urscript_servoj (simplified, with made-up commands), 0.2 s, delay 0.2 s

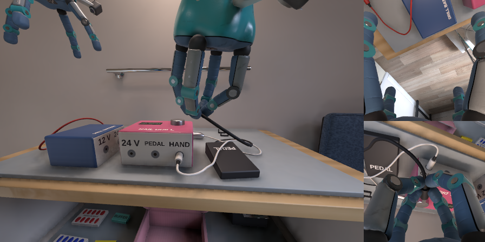R joints 121 50 -83 134 98 -77 61, 331 -89 142, 30 1 -95, 63 75 21, 9, tips 0 -7 121, 10 0 121, 0 15 123, -14 0 123. L joints 124 50 -90 75 -58 98 -39, 502 162 272, 0 0 -100, 0 -100 0, 126, tips 0 73 123, 73 0 123, 0 -73 123, -73 0 123. Torso joints 316. Base. Camera 169 -23 160, 95 -24 -19, -24 -97 0
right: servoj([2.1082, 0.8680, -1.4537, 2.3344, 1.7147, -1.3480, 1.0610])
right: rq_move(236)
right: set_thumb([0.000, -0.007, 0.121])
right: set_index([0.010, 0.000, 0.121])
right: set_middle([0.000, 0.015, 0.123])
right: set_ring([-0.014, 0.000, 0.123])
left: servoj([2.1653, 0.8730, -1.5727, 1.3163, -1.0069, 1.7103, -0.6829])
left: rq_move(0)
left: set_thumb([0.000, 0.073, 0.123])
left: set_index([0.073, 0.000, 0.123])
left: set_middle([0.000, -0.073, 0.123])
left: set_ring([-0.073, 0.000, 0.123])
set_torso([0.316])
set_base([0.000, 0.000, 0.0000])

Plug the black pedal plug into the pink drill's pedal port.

right: servoj([2.1087, 0.4898, -1.5767, 2.1158, 1.6398, -1.3339, 1.5324])
right: rq_move(255)
right: set_thumb([0.000, 0.005, 0.113])
right: set_index([-0.008, 0.000, 0.108])
right: set_middle([0.000, -0.010, 0.108])
right: set_ring([0.011, 0.000, 0.107])
left: servoj([2.1650, 0.8713, -1.5728, 1.3152, -1.0069, 1.7099, -0.6827])
set_base([0.000, 0.000, 0.0004])
